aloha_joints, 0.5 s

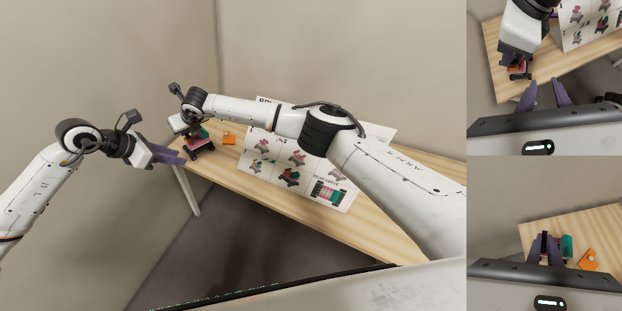R joints 80 1 -85 61 -124 56 38, 668 102 135, 56 31 -77, 49 -87 0, 15. L joints 39 40 -35 109 -114 75 -11, 527 119 134, 37 -53 -77, -82 -57 0, 39. Torso joints 372. Base. Head -9 48. Camera 148 -12 539, 66 -11 -74, -16 -99 0
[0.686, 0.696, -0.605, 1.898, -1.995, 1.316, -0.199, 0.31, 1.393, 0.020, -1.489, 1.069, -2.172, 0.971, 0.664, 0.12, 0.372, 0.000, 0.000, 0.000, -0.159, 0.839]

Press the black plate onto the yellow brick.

[0.687, 0.696, -0.605, 1.898, -1.995, 1.316, -0.199, 0.31, 1.370, 0.017, -1.500, 1.058, -2.190, 0.947, 0.670, 0.00, 0.372, 0.000, 0.000, 0.000, -0.158, 0.839]
